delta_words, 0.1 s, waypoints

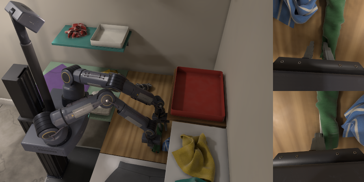R 68 1390 912, 5 100 8, 97 -3 -22, 0. L 153 1376 1042, 20 96 -19, -95 24 22, 25. Base. Camera 2154, -1 70 72, 100 2 0

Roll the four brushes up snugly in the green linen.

R near 1 tipright 1 L down 2 tipaway 0 open 1 B500500500
